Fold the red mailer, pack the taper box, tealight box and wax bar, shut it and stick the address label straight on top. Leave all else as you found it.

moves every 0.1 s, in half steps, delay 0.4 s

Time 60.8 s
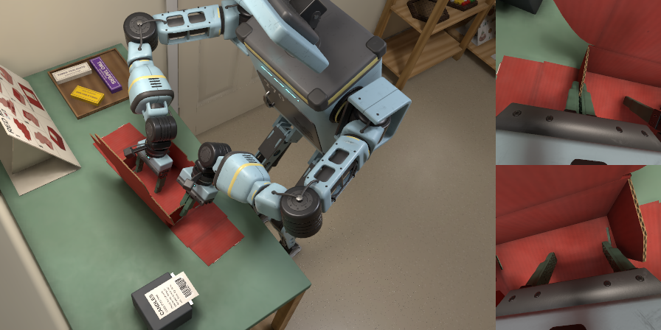C555 R457827459480596483431499573087e446751540 L484817428460583462431499572002e557751395

R496464538491498509500e492474552
R490496555487498513500
R490514564483498516500
R492522570481500515500
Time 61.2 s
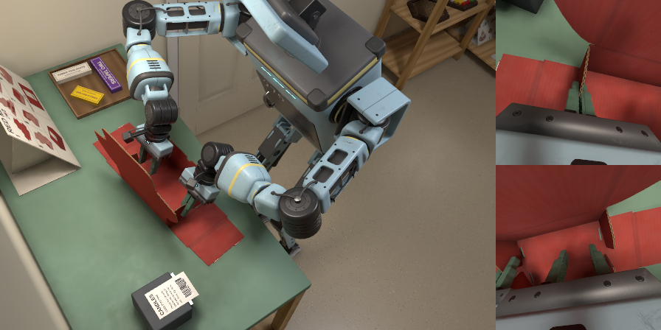C555 R457806461478596481430498571037e445741544 L484818429458581460431499572002e556752395

R492520565484500514500
R496514538491500509500
R499506511496500503500
hold
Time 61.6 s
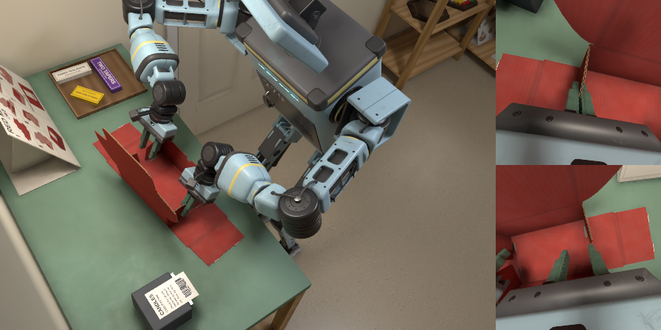C555 R456806473469590470429499571037e443740557 L484818429458582460431499572002e557752395

hold
R488532489 L504524504
R479560480 L506528505
R480566478500502500500 L506528505
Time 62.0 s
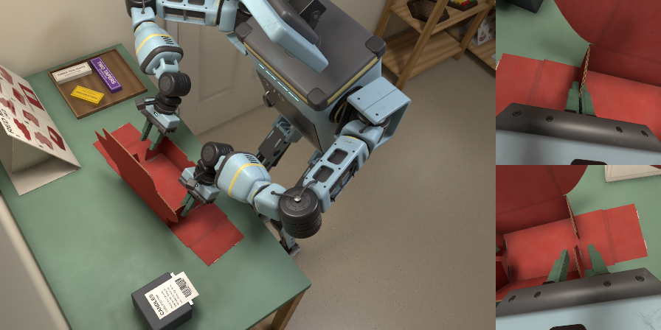C555 R455808480465586464429500571037e443743568 L484818429458582460431499572002e557752395

R482554482
R487540487e500512482
R489526490e500504487
R489518490e501506489
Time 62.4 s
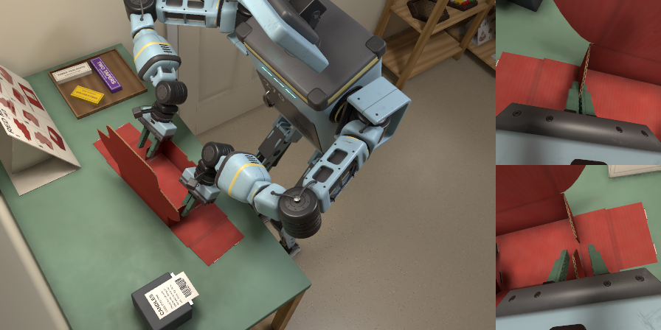C555 R452818476464587465430500571037e443749565 L485820429458581460430499572002e556753395

R489518490e501512494
R486522488e500512491
R484524487
R485522490
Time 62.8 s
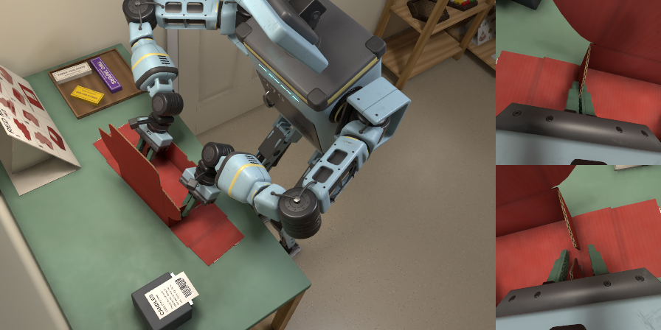C555 R450823474464586465430500571037e443750562 L485820429458582461431499572002e556753395

R488520494501502503464
hold
hold
hold
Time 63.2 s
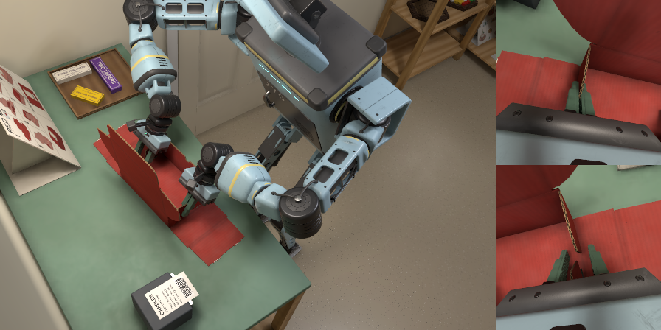C555 R449824473465587465430501571037e443751561 L485819429459583462430499572002e556753395

R491520495499502502500
R491520495
hold
hold
